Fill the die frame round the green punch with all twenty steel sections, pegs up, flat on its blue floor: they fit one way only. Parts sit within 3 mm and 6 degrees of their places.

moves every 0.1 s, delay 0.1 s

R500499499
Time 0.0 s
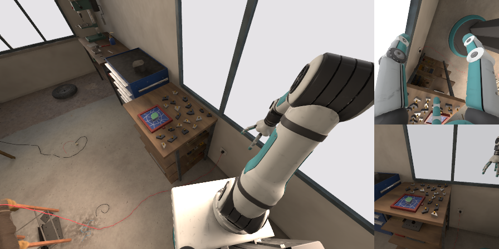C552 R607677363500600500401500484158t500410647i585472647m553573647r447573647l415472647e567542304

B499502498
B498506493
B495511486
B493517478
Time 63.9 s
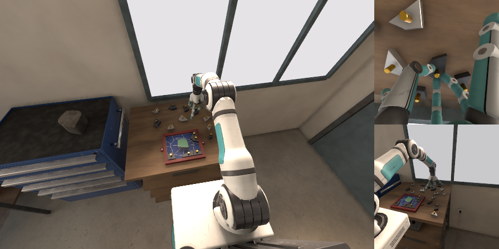C552 R520694442501600500419501559020t500482647i613463629m510515646r489515646l389464631e533587351

R501499499
hold
Rt500502500m499499500r501499500l498500498
Rt500505500m498496500r503496500
Rt500505500
Rt500505500m497496500r503496500l498499498
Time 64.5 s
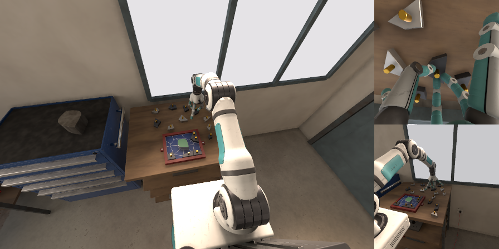C552 R520694442501600500419501559017t500484647i613463629m510514647r490514647l389464631e533587351

Rt500505500m497496500r503496500
Rt500500499m497496500r503496500
Rt500499499m500500499r503495499
Rt500506497m497496497r502497497
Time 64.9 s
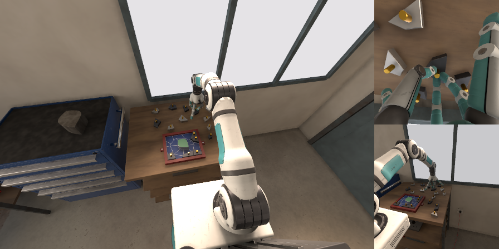C552 R520694443501600500419501559009t500487647i613463629m508510648r493510647l389464631e533587351

Rt500514494i497501503m494492494r505493494l501500501
Rt500516492i494502506m492490493r507492493l505501504
Rt500514492i493503507l507502506
Ri493503506r507491493l507502505
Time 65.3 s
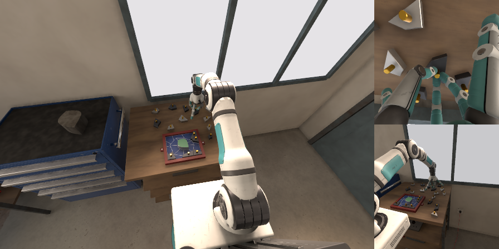C552 R520694442501600500419501559007t500489647i610464631m507510647r493509646l391464632e533587351

R500497499i493502505m493489493l506502505
R500491499i495501504r507490493l506502504
R500482498501501501500t500514492m492488492l506502504
R500470494501505501500t500516491m491487491r508488492l504501502
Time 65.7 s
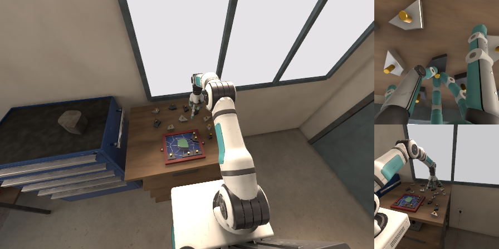C552 R520693442501600499419501559007t500489647i599468640m507510647r494509646l398467639e533586351

R498464487500510500500t500517489i501500499m490486490r509487491l504502502
R494469476500518500500r510487490l504502502
R491478465500527500500l505502503
R489488454499535500500m490485489l506502503
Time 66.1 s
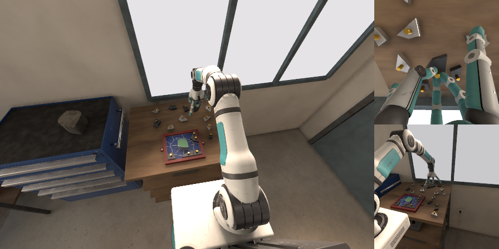C552 R518681437500600501430500571006t500490647i597468642m507510647r494509647l405469642e533575345

R488494449499539500500
R487497447499541500500
R487497447500542500500
R487498446500542500500
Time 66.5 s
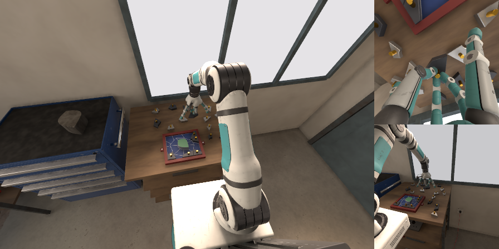C552 R513678416501600500479500598006t500490646i595469643m507510647r494509646l410471645e531559333

R488498447499541500500
R488498450499539501500
R489500455499536501500
R492505466499527500500
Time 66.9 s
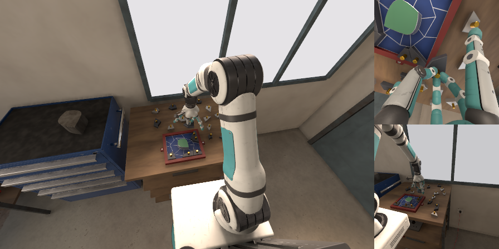C552 R507678394500600500539500592006t500490646i595469643m507510647r494509646l410471645e529549320

R496510477500518500500
R499512488500510500500
R500510495
R500505499
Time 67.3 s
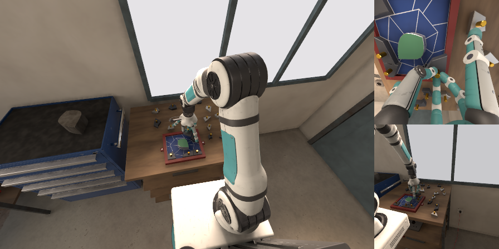C552 R505683383501600500565500576006t500490646i595469643m507510647r494509646l410471645e528547317

hold
hold
hold
R502497499500500501500m489485489r511488490
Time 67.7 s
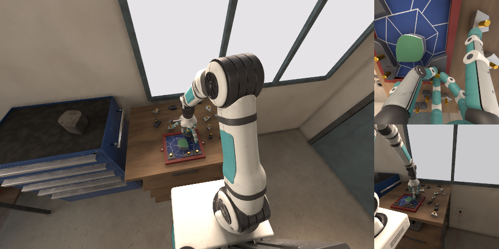C552 R504685383500600499565500576006t500490646i595469643m507510647r494509646l410471645e528547317

R502497498501501502500
R502499497
R501502498
R501503499
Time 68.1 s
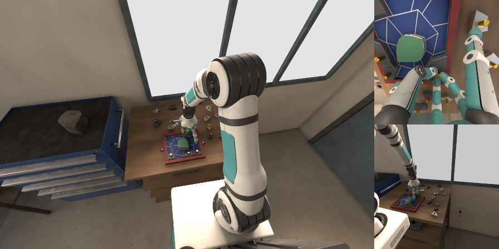C552 R504685382499600500566501575006t500490646i595469643m507510647r494509646l410471645e528547317

R501503500
R502503499
R501504499
R501504499
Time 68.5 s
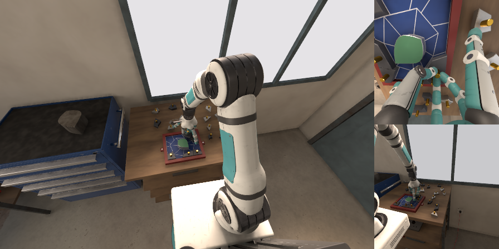C552 R504687382499600500566501575006t500490646i595469643m507510647r494509646l410471645e528548318

R502503500
R503502501
R503503501
R502503500
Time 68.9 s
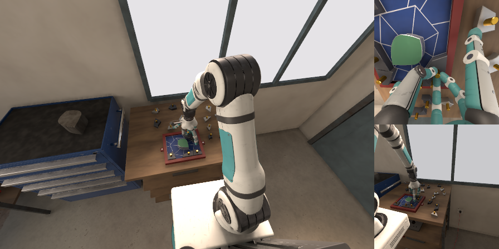C552 R505690383499600500566501575006t500490646i595469643m507510647r494509646l410471645e527549320

R501501499
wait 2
R501500499t500510494i503499498m493491493r507493494
Rt500502499i501500500m499498499r501499499
R501499499t500499500m500501500r500501500
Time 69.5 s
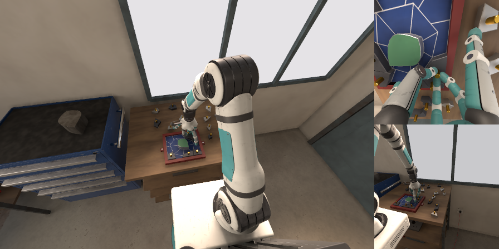C552 R505691383499600500566501575007t500490647i595469643m508510647r494509646l410471645e527550321

Rm500501500r500501500
Rt500499500r500501500
Ri499500501m501500500r500501500
Rt500496499i503499498m502502499r498503499l496499498
Rm502503499
Rr498502500
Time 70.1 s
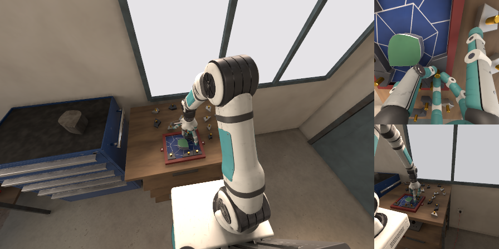C552 R505691383499600500566501575012t500487647i596469643m509512647r493511647l410471645e527550321

Rt500499500i506498496m500500501l489496493
Ri511496492m499499500l486495491
Ri509497493l485495490
R501497500i505498496
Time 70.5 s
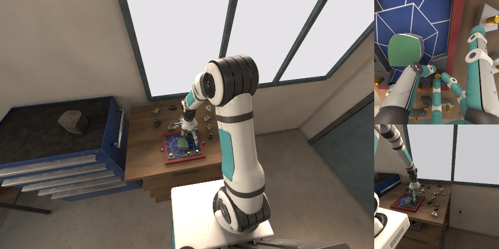C552 R505691383499600500566501575017t500484646i601467639m510514647r491513647l399467638e527550321

R501490500i504499496
R501483503500499501500l498499498
R500480512500497500500l498499498
R499482525500493500500l498499498
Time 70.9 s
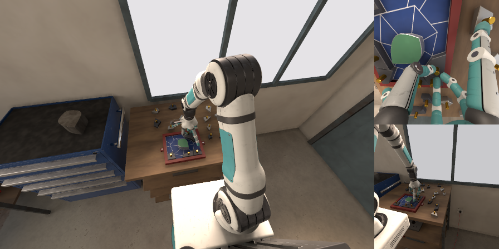C552 R505687384498600500565501576016t500484646i604466637m509513646r491513647l390464632e528548319

R498490539500489500500i510496491l498499498
R498497551500486500500
R497499558500485500500i509497492
R497499561500484499500i504499497
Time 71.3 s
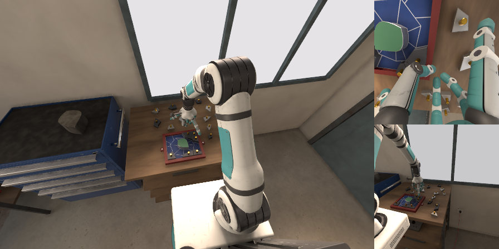C552 R504683400499600500553501585016t500484646i609464632m509513646r491513647l388463630e527554326

R497499562501483499500
R496499560501484500500
R497499553501486500500
R498499548501487500500
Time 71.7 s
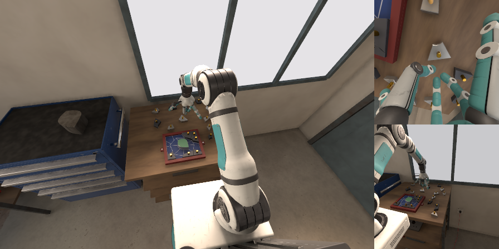C552 R502683426500600499531501595016t500484646i613463629m509513646r491513647l388463630e525571341

R498499541501489500500
R498501535501491500500
R499503522502494500500
R500505510501497500500
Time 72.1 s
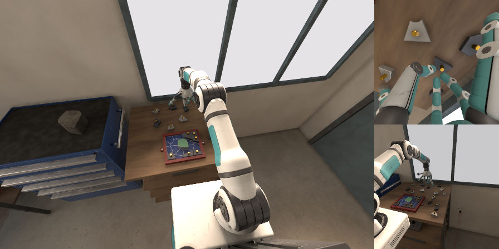C552 R500683445500600499514501599016t500484646i613463629m509513646r491513647l388463630e524590351

R500503503501499501500
hold
hold
R501506499t500498500m501501500r499501500
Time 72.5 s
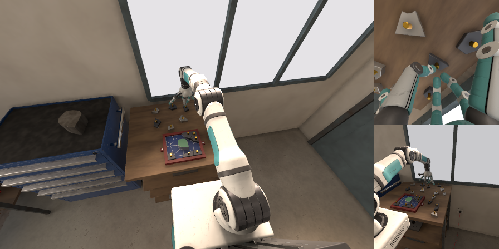C552 R500685448500600499511501599016t500484646i613463629m509513646r491513647l388463630e524595352

R501513499
R501516499
R501515499500501500500
R501511498
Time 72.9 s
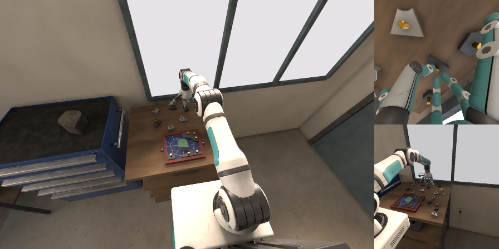C552 R500690448500600500511500599019t500482646i613463629m510514646r490514647l388463630e524597353

R501507498
R501503499501500500500
R502500499
hold
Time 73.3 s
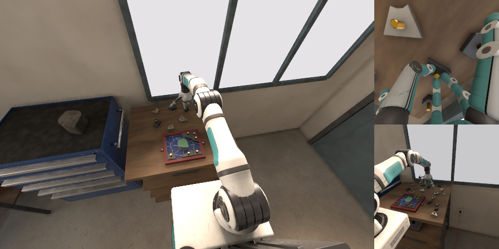C552 R500694448500600500512500599019t500482646i613463629m510514646r490514647l388463630e524599354

hold
R501499499
hold
Rt500503500m498497500r502497500
Rt500504500m497496500r503496500
Rt500504500m497496500r503496500
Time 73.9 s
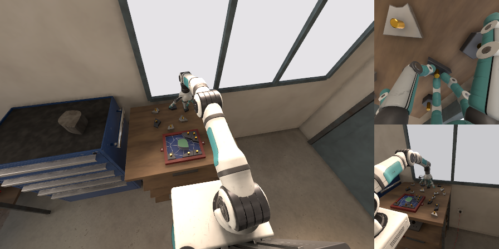C552 R500694448500600500512500599017t500484646i613463629m510513647r491513647l388463630e524599353

Rt500504501m497496500r503495500
Rt500504501m497496500r503495500
Rt500501500m500499500r504495500
Rt500504497i499500501m497496497r503497497
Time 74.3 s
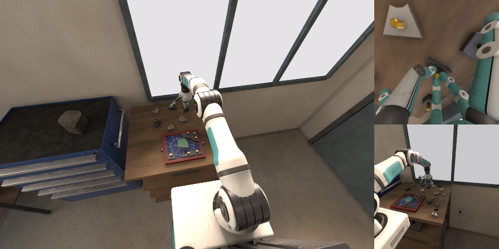C552 R500694448500600500512500599009t500487648i613463629m507510648r493509648l388463630e524599353

Rt500510494i496502504m494492494r506493494l503501503
Rt500512492i494502505m493491493r506492492l506502505
Rt500511494i494502505r506492494l506502505
Rt500511494i494502505l506502505
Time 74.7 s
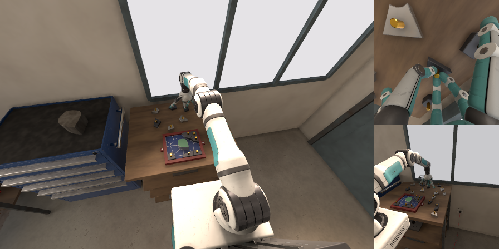C552 R500694448500600500512500599007t500488646i608465633m507509647r494508647l392465633e524599353

Ri494502505r506492494l506502505
R501494499i494502504l506502505
R501487499t500511493i494502504m493491494r507491494l506502504
R500477496t500512492i494502504m493490493r507491493l503501502
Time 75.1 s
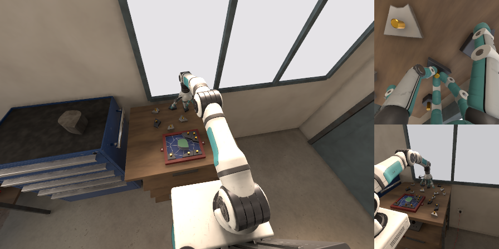C552 R500693448500600500512500599007t500488646i601467638m507509646r494508646l398467639e524599353

R499469491t500513492i493502504l502501501
R496467481t500514492i493502504m492489492r508489492l503501502
R493473468t500514491i494502503m491488491l504502502
R489482456500501500500i495502503l504501502
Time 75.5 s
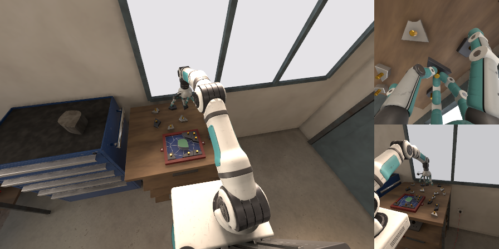C552 R499682442500600501512500599006t500489646i594470643m507509646r494508646l402468641e524587349

R487491448r509489492l503501502
R486496443499501500500l504501502
R486498441499502500500
R486498440l502501501
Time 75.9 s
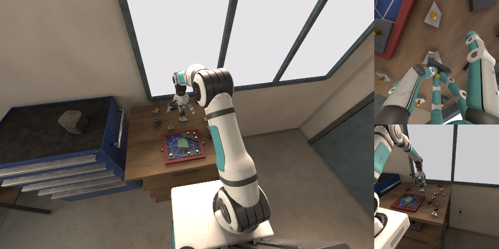C552 R493679420500600501514499599006t500489646i590471645m507509646r494508646l407470644e522567337

R485498439499501500500l502501501
R485498439499502500500
R485498440
R485498440500501500500
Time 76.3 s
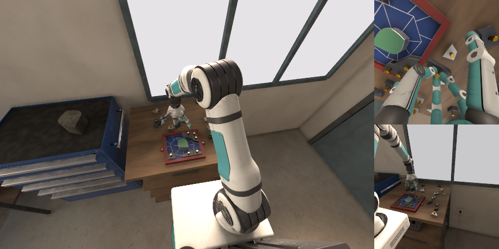C552 R486679393501600501516499599006t500489646i590471645m507509646r494508646l410471645e520553323

R485498440500501500500
R486498442499501500500
R487499447499501500500
R490502456
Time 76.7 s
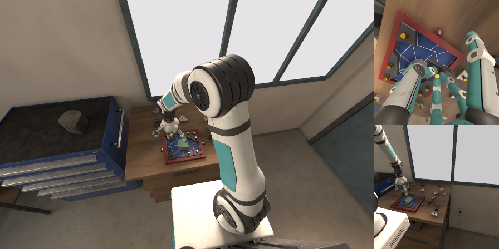C552 R479679368501600501518499598006t500489646i590471645m507509646r494508646l410471645e519545309

R493508468499501501500
R496512481
R499512492
R501508497
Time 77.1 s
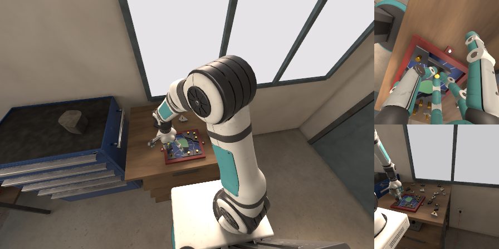C552 R476683357500600500519499598006t500489646i590471645m507509646r494508646l410471645e518543304

hold
hold
hold
hold
R501499500501499500500
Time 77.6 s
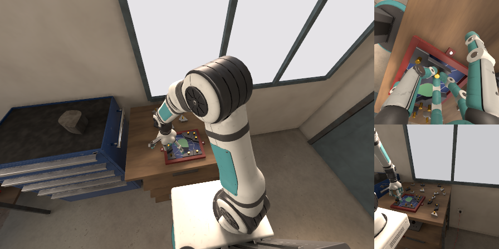C552 R476685356500600500519500598006t500489646i590471645m507509646r494508646l410471645e517544305

R501499500502498501500
R502500499502498502500
R502502499
R502504499
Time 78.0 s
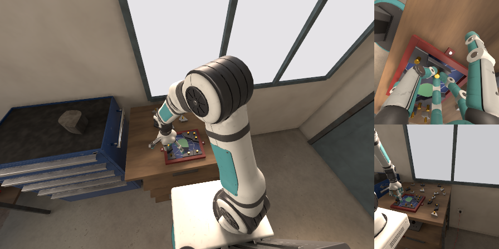C552 R476685356499600502517498599006t500489646i590471645m507509646r494508646l410471645e517543305

R501504500
R501503500
R501503499
R501504498t500514492m492487491r510490491l501500500
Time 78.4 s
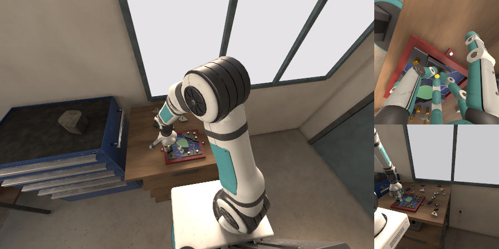C552 R476687356499600502517498599006t500489646i590471645m507509646r494508646l410471645e516544306

R500504498
R500503498
R500503498
R501504498
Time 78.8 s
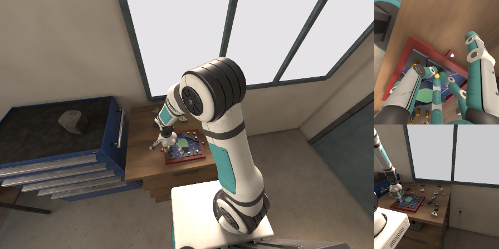C552 R476690356499600502517498599006t500488646i590471645m507509646r494508646l411471645e515545307

hold
R501500499
hold
hold
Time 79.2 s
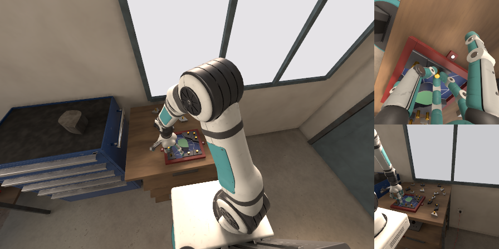C552 R476691356499600502517498599006t500489646i590471645m507509646r494508646l411471645e514546308

R501498499
hold
hold
hold
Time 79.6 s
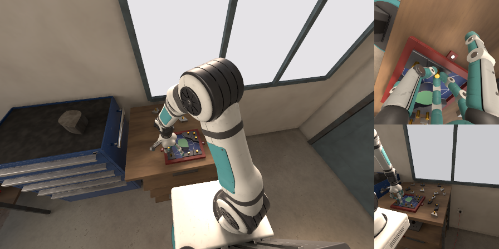C552 R476691356499600502517498599006t500489646i590471645m507509646r494508646l411471645e515546308

R501500499t500511493m493491493r507492494
Rt500504498m497497498r502497498
Rt500499500m501500500r500501500
Rm501500500
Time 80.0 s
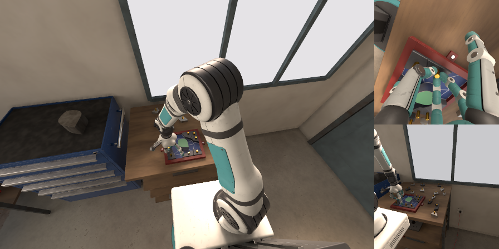C552 R475691356499600502517498599007t500488646i590471645m507510647r494509647l411471645e514546308

Rt500499500m501500500r500500499
Rt500499500m500501500r500501500
Rt500497500m501502500r499502500
Rm501502499
Rt500499500
Ri511496494r498502500l489497494
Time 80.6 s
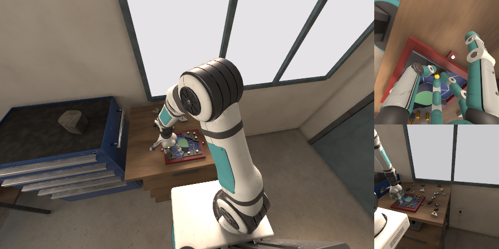C552 R475691356499600502517498599013t500485646i590471645m509512647r492511647l411471645e514546308

Ri513496492l484495491
Ri513496492l483494489
R501497500t500499500i510496492l488496491
R501492500i510497492l492497493
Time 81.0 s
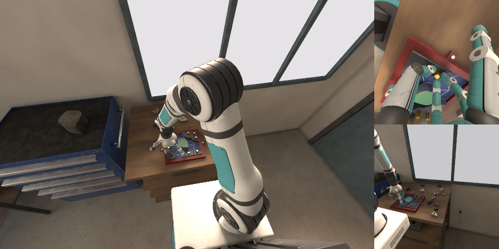C552 R476691356499600502517498599015t500485646i601467639m510513646r491513646l396466637e514546308

R500487501500499500500i508497493l495498495
R497482507500497500500l496499497
R493480516500494500500
R487486528500489500500i501500499
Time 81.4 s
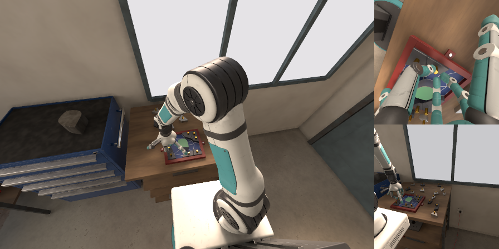C552 R475686357499600502515498599016t500484646i611464630m510513646r491513647l389464630e516544306

R481494539500485500500i501500499
R477498549499482499500
R475499553499479499500
R474499554500479500500
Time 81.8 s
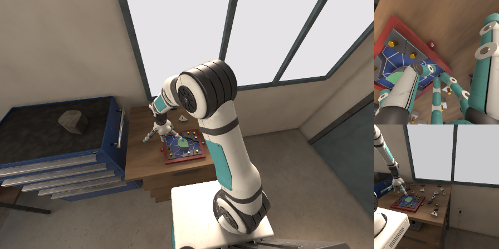C552 R467683374499600501493499600016t500484646i613464629m510513646r491513647l387463629e512550314

R475499554500479500500
R476499552500480500500
R477499548501481500500
R481500539501485500500
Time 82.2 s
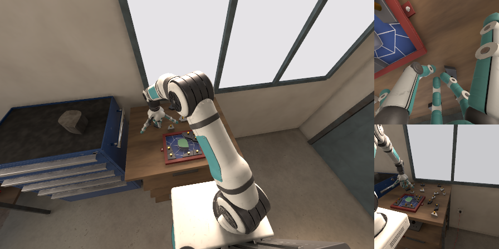C552 R455683397500600499462501593016t500484646i613463629m510513646r491513647l387463629e505565327

R486501529501489500500
R493503516501494500500
R498505506
R500503501501499501500
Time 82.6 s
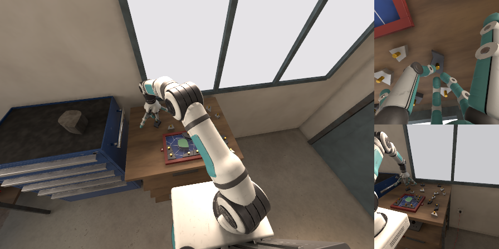C552 R449684410501600499447501585016t500484646i613463629m510513646r491513647l387463629e501578334

hold
hold
hold
hold
R501506500t500498500m501502500r499501500
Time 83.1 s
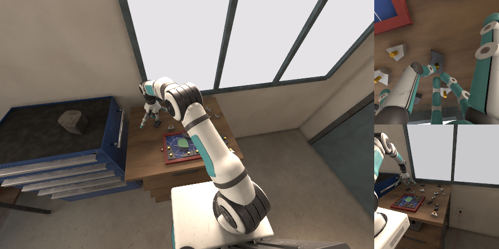C552 R448685411500600500446500584016t500484646i613463629m510513646r491513647l387463629e501578335

R501513500
R501516500
R501515499500500500500r499501500
R501512499
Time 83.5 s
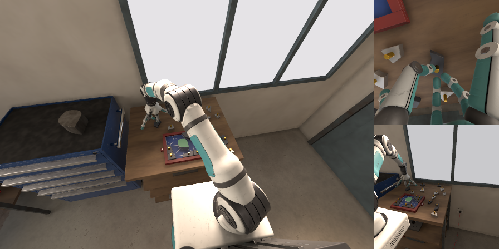C552 R448690411500600500446500584019t500482646i613463629m510514646r490514647l387463629e500581336

R501506499
R501502499
hold
hold
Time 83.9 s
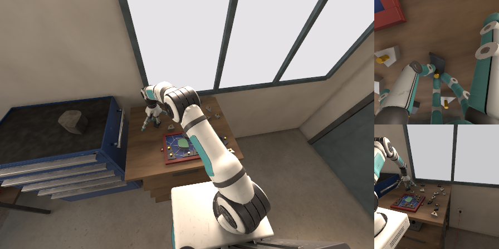C552 R448694411500600500446500584020t500482646i613463629m511515646r489515646l387463629e499583337

hold
Rt500503500m499498500r502497500
Rt500505500m498497500r503496500
Rt500505500r503496500
Rt500505500m497497500r503496500
